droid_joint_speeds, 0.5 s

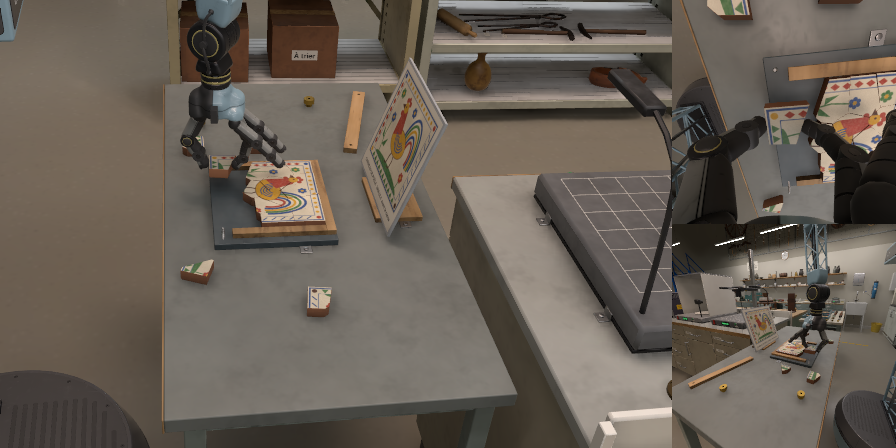R joints -22 71 9 114 54 -12 -18, 490 250 78, 3 -1 -100, 98 -19 3, 44, tips 0 -34 176, 30 127 155, 0 33 178, -30 126 155. Torso joints 854. Base. Camera 351 -1277 1013, 21 79 -58, 98 -21 7

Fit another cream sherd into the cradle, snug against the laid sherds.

[-0.05, 0.01, 0.00, -0.02, 0.02, 0.02, -0.06, 0.81, 0.000, 0.000, 0.000, 0.000, 0.000, 0.000, 0.000, 0.000, 0.000, 0.000, 0.000, 0.000, -0.002, 0.000, 0.000, 0.000]
